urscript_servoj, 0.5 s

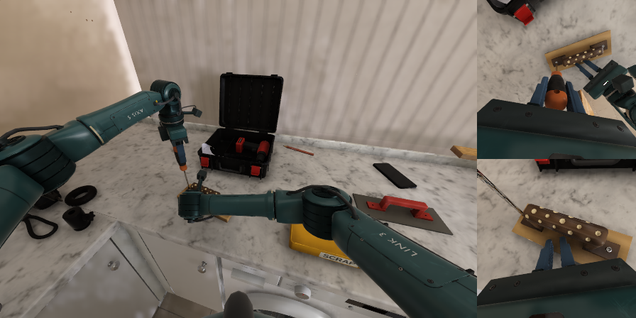R joints 69 -7 -97 70 -151 70 86, 539 135 34, 67 9 -74, 12 -99 -2, 14. L joints 88 24 -77 58 -98 99 -28, 602 196 195, 1 0 -100, -87 -49 -1, 33. Torso joints 494. Base. Head 0 35. Camera 116 -1 528, 82 0 -58, 0 -100 0
servoj([1.2078, -0.1254, -1.6925, 1.2278, -2.6382, 1.2295, 1.4950]) # right
rq_move(221) # right
servoj([1.5416, 0.4226, -1.3417, 1.0042, -1.7154, 1.7330, -0.4886]) # left
rq_move(180) # left
set_torso([0.494])
set_base([0.000, 0.000, 0.0000])
set_head([0.0003, 0.6190])

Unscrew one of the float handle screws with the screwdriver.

servoj([1.1991, -0.1277, -1.6946, 1.2118, -2.6314, 1.2159, 1.4904]) # right
rq_move(222) # right
servoj([1.5588, 0.4187, -1.3773, 0.9791, -1.6801, 1.7144, -1.6991]) # left
rq_move(255) # left
set_base([0.000, 0.000, 0.0002])
set_head([0.0026, 0.6175])
